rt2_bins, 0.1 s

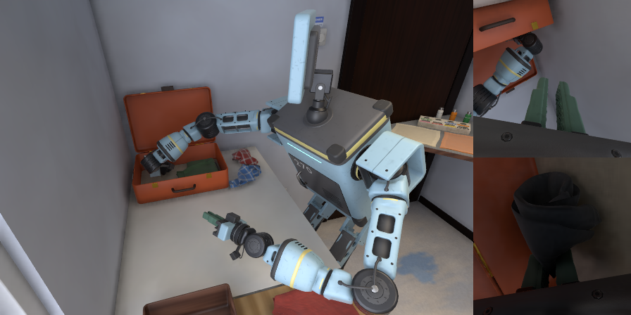R 562 -652 40, -23 -79 -57, 17 55 -82, 9. L 530 -52 150, 37 -93 1, 81 32 49, 12. Base. Camera 773 600 773, -42 -76 -50, -86 50 -3

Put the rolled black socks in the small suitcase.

0 128 128 128 129 128 128 190 128 128 128 128 128 128 228 128 128 128
